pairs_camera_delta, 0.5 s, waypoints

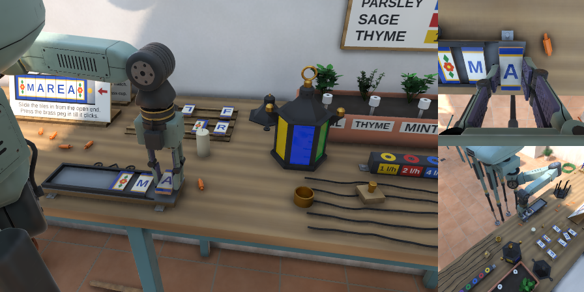R -112 65 687, 3 83 55, 98 8 -16, 34. Base. Camera 482, -3 -83 -55

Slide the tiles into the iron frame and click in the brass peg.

position x=+0 y=+8 z=+7 rotation rx=-0.1 ry=+0.1 rz=+0.0 grip=-10 | base forward=+0 left=+0 turn_left=+0.0
